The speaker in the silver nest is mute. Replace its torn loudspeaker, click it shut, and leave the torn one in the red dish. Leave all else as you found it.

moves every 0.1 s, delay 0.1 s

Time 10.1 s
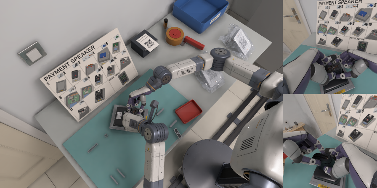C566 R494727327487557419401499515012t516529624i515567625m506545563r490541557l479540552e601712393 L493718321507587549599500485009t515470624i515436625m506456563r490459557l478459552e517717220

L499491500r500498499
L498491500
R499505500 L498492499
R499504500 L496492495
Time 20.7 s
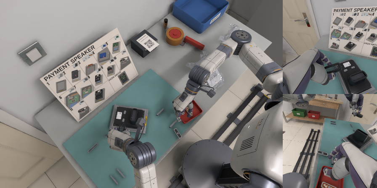C566 R553730319522589460412500452017t515524624i516570625m506544574r490540566l479539560e621699409 L481707300507587549599500485011t515471624i515435625m506455563r490457556l478458551e518709203

R482509474
R488507482
hold
hold
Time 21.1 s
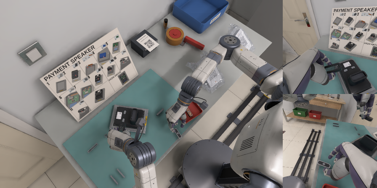C566 R545733309522590462413500450017t515524624i516570625m506544574r490540566l479539560e609700403 L481707300507587549599500485010t514470624i516435625m506455563r490457556l478458551e518709203

hold
R500500500
R500501500
R501504498
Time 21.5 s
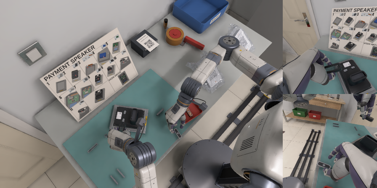C566 R545733308522590461413500451017t515524624i516570625m506544574r490540566l479539560e608700402 L481707300507587549599500485010t514470624i516435625m506455563r490457556l478458551e518709203

R502507497
R503511495
R503513495 Lt503483495
R504513495
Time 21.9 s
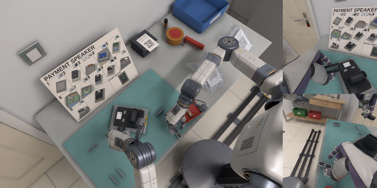C566 R546736307522590462413500451017t515524624i516570625m506544574r490540566l479539560e608703402 L481707300507587549599500485010t514470624i516435625m506455563r490457556l478458551e518709203

R503512496
R502510497
R500507499
R500504500
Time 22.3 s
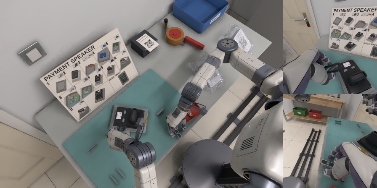C566 R547740305522590461413500451017t515524624i516570625m506544574r490540566l479539560e608704401 L481707300507587549599500485010t515470624i516435625m506455563r490457556l478458551e518709203

hold
hold
hold
Rt500503500i500496500
hold
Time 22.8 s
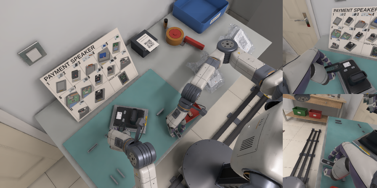C566 R547741305522590461413500451017t515525624i516570625m506544574r490540566l479539560e609705401 L481707300507587549599500485010t515470624i516435625m506455563r490457556l478458551e518709203

Rt500503501i500496500
Rt499503501i499496500
Rt500503500i500496500
Rt500505500i500495500
